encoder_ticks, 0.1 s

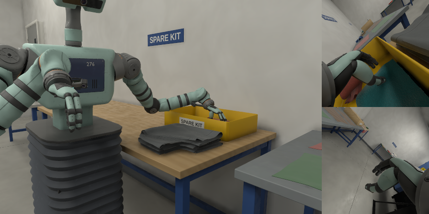R joints 41 34 -25 140 69 -150 115, 450 -169 221, 31 -4 -95, 94 -14 31, 37, tips 13 14 104, 17 64 105, 3 64 105. L joints -13 37 59 84 106 -92 -22, 260 652 54, 22 -10 -97, -98 -3 -22, 39, tips 13 -14 105, 18 -65 106, 3 -65 105. Torso joints 249. Base. Camera 972 -360 349, -75 65 -16, 66 75 0
2509,2436,1760,3644,2838,343,3352,37,13,14,104,17,64,105,3,64,105,1905,2474,2720,3006,3255,1002,1799,39,13,-14,105,18,-65,106,3,-65,105,249,0,0,2048

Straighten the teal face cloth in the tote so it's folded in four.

2509,2437,1760,3644,2838,343,3352,37,13,15,104,17,64,105,3,64,105,1894,2509,2699,3017,3251,988,1847,39,13,-14,105,18,-65,106,3,-66,105,249,0,0,2048
